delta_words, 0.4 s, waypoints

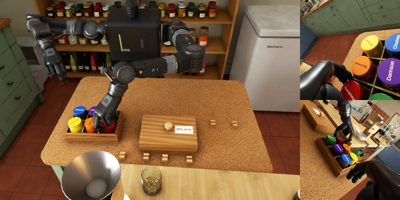R -419 598 858, 10 98 -18, 46 -21 -86, 63, tips 15 8 125, 24 85 126, 7 86 126, -10 40 66, -22 39 60. L -193 661 623, 0 100 0, 69 0 72, 45, tips 15 -15 125, 24 -75 126, 6 -76 125, -10 -43 56, -22 -42 51. Base. Camera 1590, -2 66 75, 100 3 0

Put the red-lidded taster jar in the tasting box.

R up 1t500500500i500500500m500500500r500500500l501500500 L right 1 tipaway 0 close 12t500496500i500501499m500501500r500500500l501501501 B500500500
